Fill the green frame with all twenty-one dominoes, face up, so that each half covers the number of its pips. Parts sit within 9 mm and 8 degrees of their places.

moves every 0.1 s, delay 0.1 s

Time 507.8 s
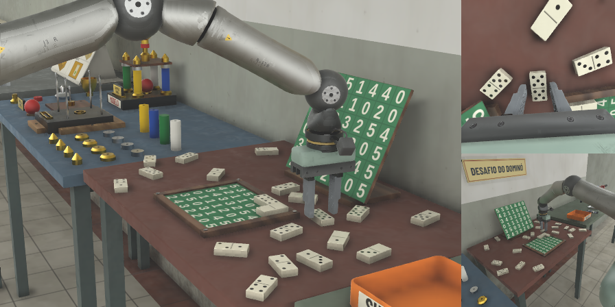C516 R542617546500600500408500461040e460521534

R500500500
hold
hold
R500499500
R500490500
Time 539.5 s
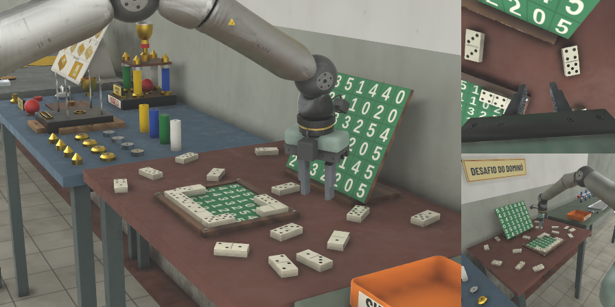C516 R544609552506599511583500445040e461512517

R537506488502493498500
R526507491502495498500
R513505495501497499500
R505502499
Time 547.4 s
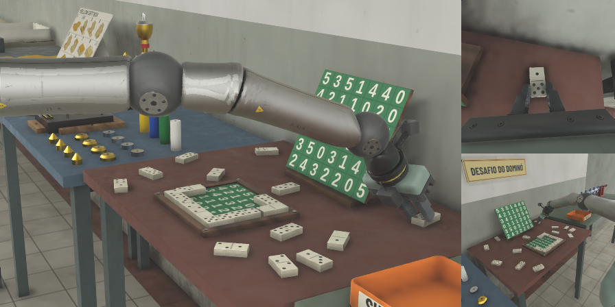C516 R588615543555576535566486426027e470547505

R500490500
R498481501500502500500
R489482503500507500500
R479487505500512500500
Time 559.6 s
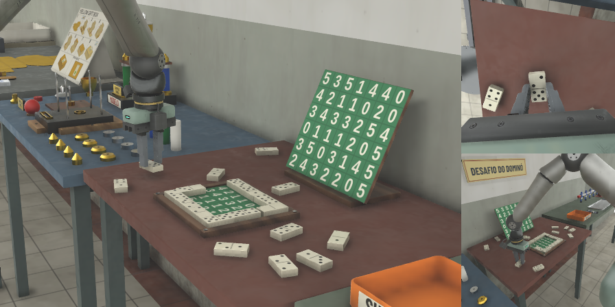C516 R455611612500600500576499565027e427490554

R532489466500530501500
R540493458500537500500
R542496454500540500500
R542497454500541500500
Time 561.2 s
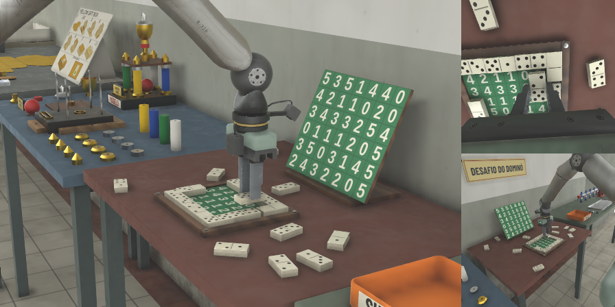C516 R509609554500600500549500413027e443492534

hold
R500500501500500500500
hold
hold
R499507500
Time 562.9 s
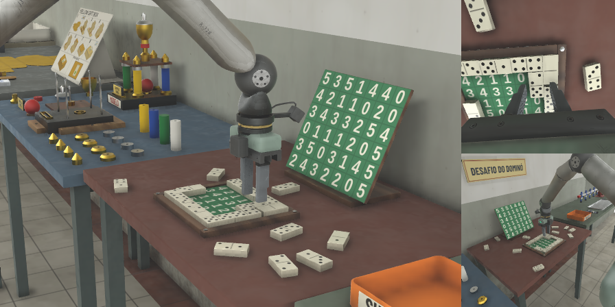C516 R512610552500600500552500414040e444494534

R540496463500477500500
R543497460500476500500
R543501459501476500500
R540504462501477500500
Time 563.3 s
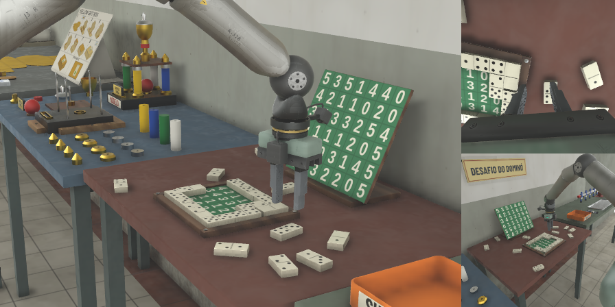C516 R528609536500600500575500434040e453501523

R536506465500479499500
R528508474500484499500
R520510482500489500500
R510507491500494500500
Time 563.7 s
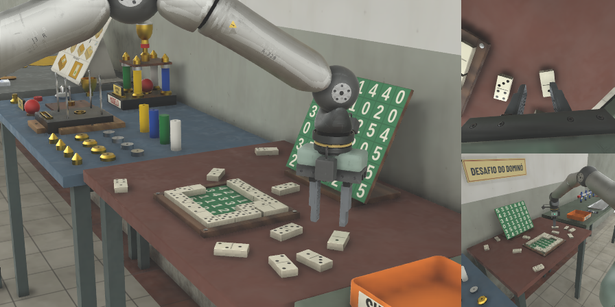C516 R543611521500600500592500460040e462514512

hold
R500499500
hold
R500501500
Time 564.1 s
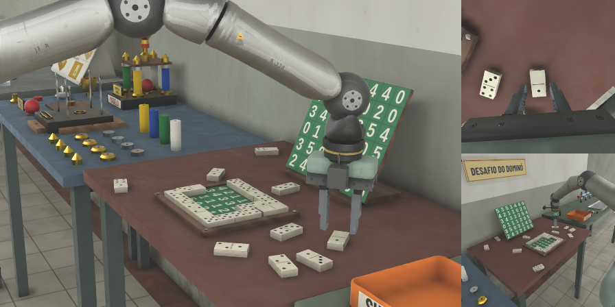C516 R546613519500600500594500465040e464517510

R500507501
R501513501
R501510501
R500503500500500500460
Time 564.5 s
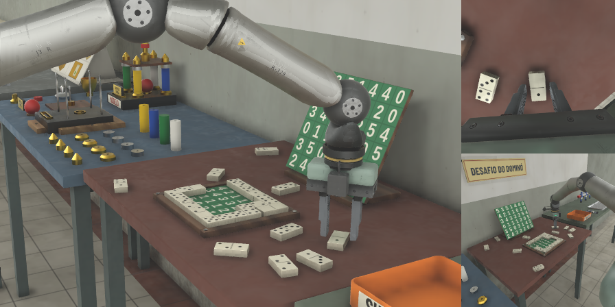C516 R546616519500600500594500465040e465519510

hold
hold
hold
R500499500
R500490500
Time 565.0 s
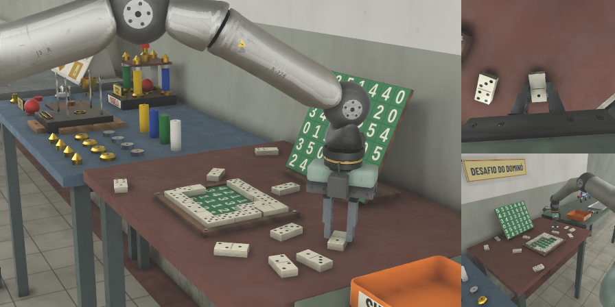C516 R546616519500600500594500465027e465520510

R499480501500502499500
R493479508500512499500
R485484517500524500500
R477489527500537501500
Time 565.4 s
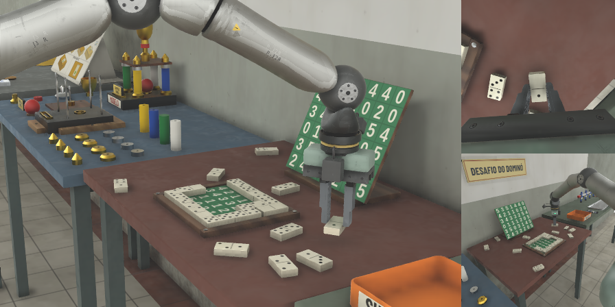C516 R544609522501600500589500454027e463514511

R471492532500547501500
R469495535500551501500
R469497535500552500500
R469499535500552500500
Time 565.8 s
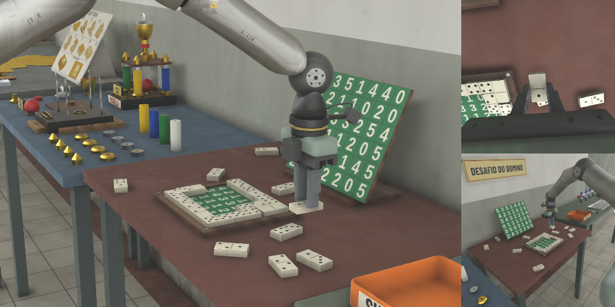C516 R532606536500600500537500407027e455504523

R469500535500551501500e477489538
R470501535500552501500e477492538
R470503535499551500500
R471504533500548500500
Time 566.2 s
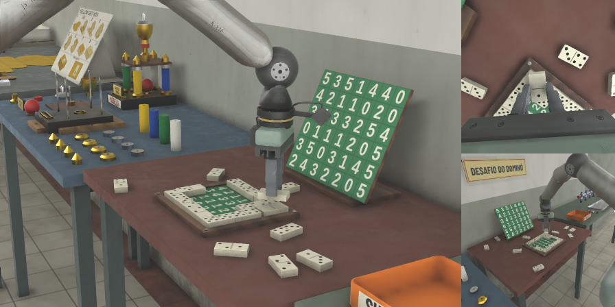C516 R518606551500600500461500408027e445498539

R474505530500544500500
R480506523500535500500
R486507516500524500500
R493504508500513500500
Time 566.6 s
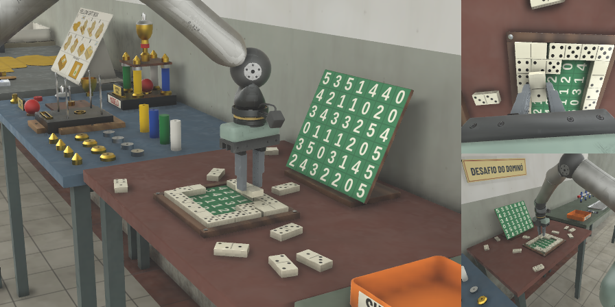C516 R508609563500600500416500445027e436497551

hold
hold
R500500500
R500501500
R500507500
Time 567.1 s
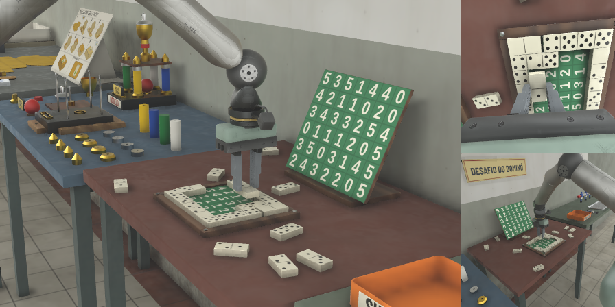C516 R507609564500600500412500452027e435497553

R500512500
R502510499
R504505499
R503502499
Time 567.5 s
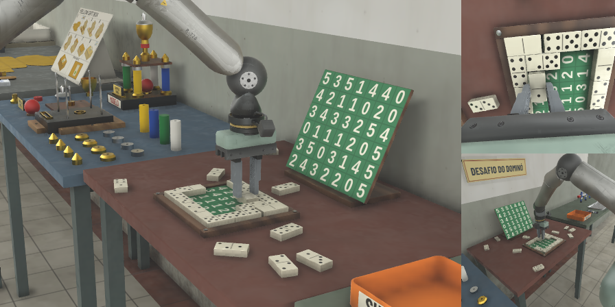C516 R507613564500600500413500452027e436499554

R501501500500500500510
R501500500500500500509
hold
hold
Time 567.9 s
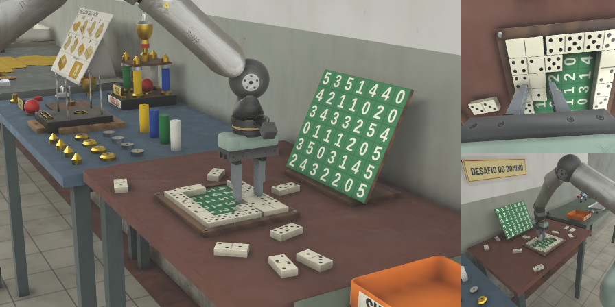C516 R508614564500600500412500452036e437500554

R500499500
R500492500
R500485500
R499483500
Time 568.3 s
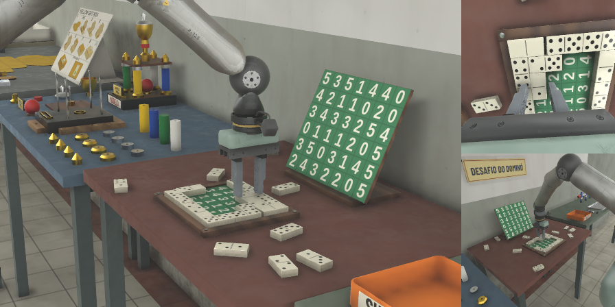C516 R508611564500600500413500452036e437499554

R499486500
R500492500
hold
hold
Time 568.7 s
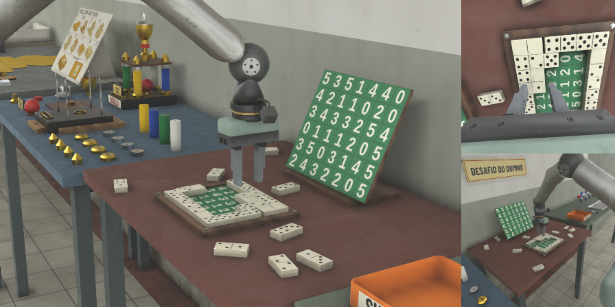C516 R508606564500600500413500452036e435496553

hold
B500502500
B500509500
B500523500
B500538500
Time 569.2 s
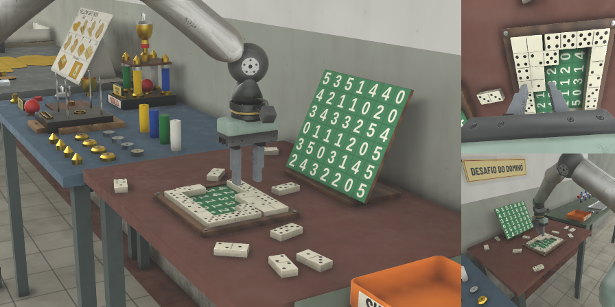C516 R507607566500600500412500452036e434496554

B500549500
B500555499
B500555499
B500549500
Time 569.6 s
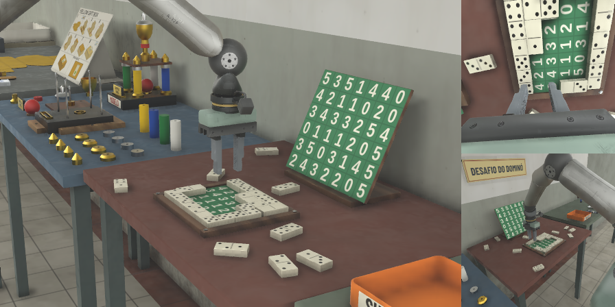C516 R497607585500600500412500452036e425496571

B500537500
B500522500
hold
hold
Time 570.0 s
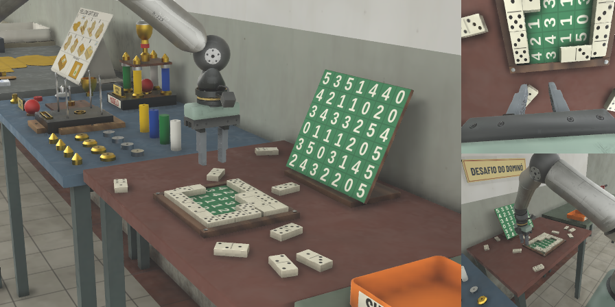C516 R490607598500600500412500452036e416496586

R507501487500507500504 B500500500
R514502473500515500500
R520504460500522500500
R525504450500528500500
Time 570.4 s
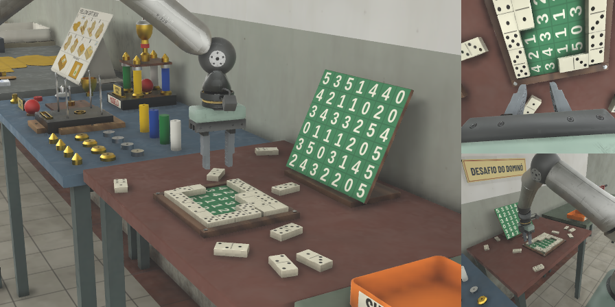C516 R494607590500600500406500465040e418497585

R528504446500530500500
R528502446500530500500
R527501445500530500500
R527501446500530499500
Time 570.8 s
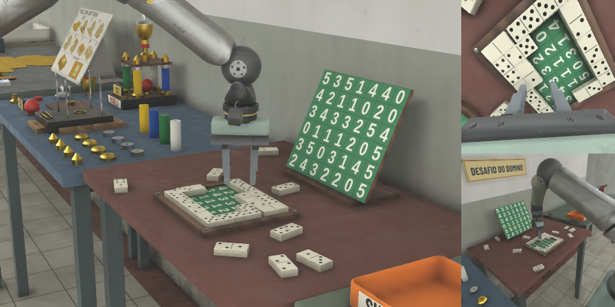C516 R506608566499600500401499511040e428503577

R527502446500530499500
R527503446500530500500
R526504450500528500500
R523506455500525500500
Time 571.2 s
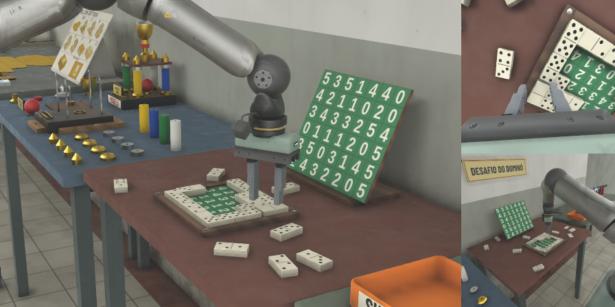C516 R517609542499600500416500554040e438511567

R518508464500520499500
R512509475500514499500
R506505488499507500500
hold
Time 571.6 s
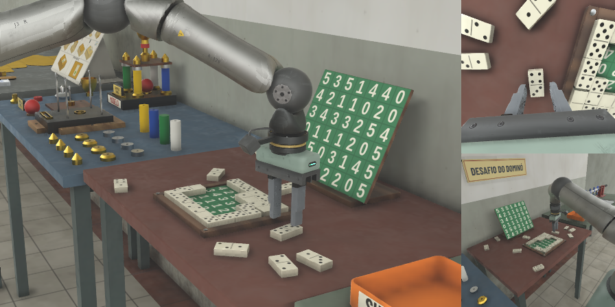C516 R524613528500600500433500574040e445521557

hold
R500500500
R500502500
R500508500
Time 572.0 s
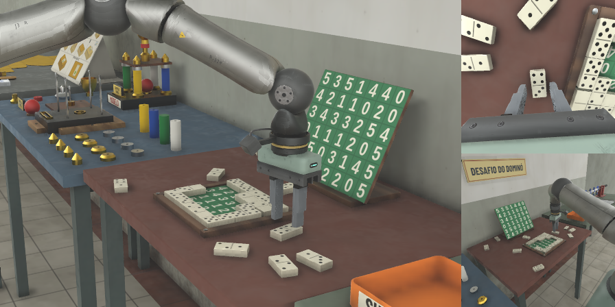C516 R525613528500600499433500574040e445521556

R500513500
R500510500
R500503500501500499460
hold
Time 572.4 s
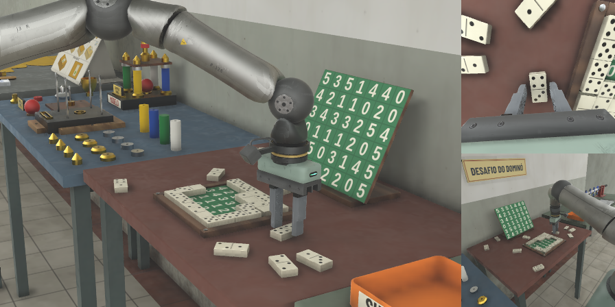C516 R525617528500600500433500574037e446524556

R500500500500500500500
hold
R500498501
R500489500
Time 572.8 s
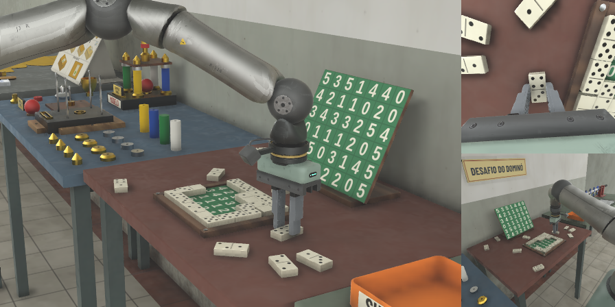C516 R525617528500600500433500574027e446523556

R499480501500498500500
R496479508500489500500
R491484516500477500500e491483512
R486489524500464500500
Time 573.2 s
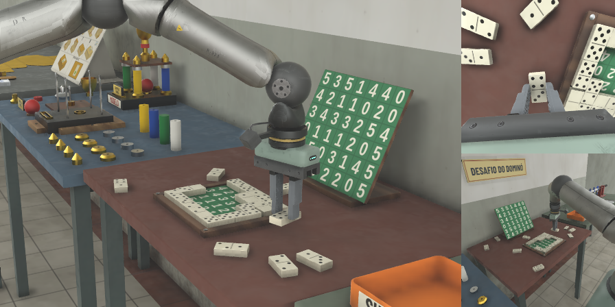C516 R523609531500600500425500566027e444519557

R483493529500456500500
R481496532500452501500
R481497533500451501500
R481498533500451500500
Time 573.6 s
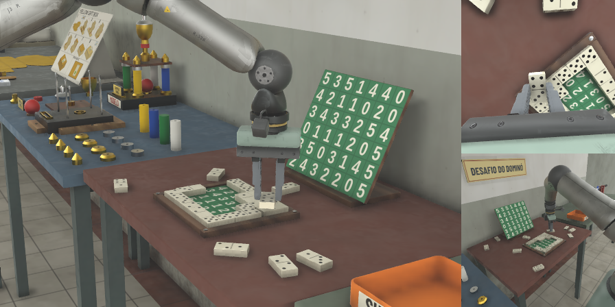C516 R516607544500600500400500505027e438509563

R481498532500451500500
R481499532500451500500
R481500532500451501500
R481501532500451501500
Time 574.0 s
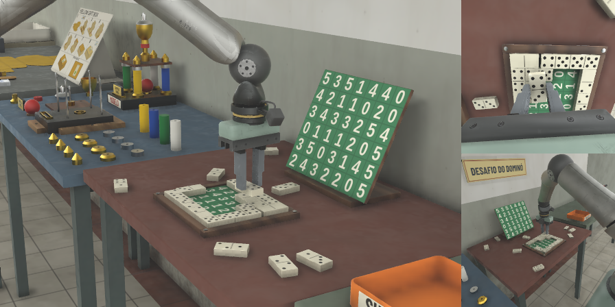C516 R507606558500600500424500435027e432500565

R482502532500451500500
R482502532500451500500
R481503532500452500500
R482504530500455501500
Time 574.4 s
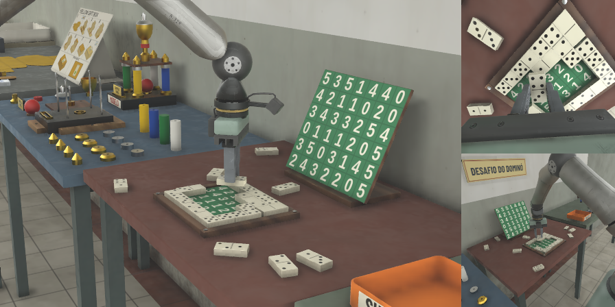C516 R499607572500600500488500401027e427495566

R484505527500459501500
R488506522501467500500
R491505515501478500500
R495503507500489500500
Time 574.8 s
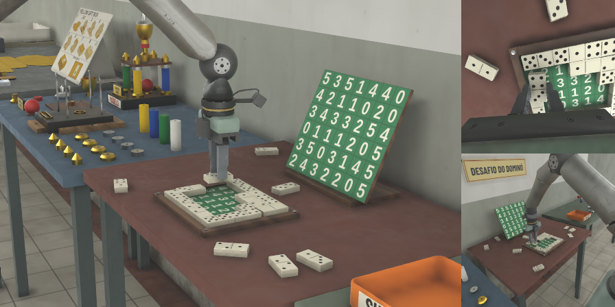C516 R493609583500600500543500410027e426492566

hold
hold
R501500500500500500500
R501502500
R500509500
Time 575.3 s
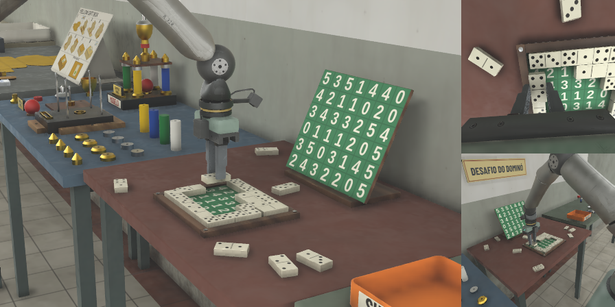C516 R492610584500600500548500412027e426492566

R500514500
R501512501
R501506502
R501501502
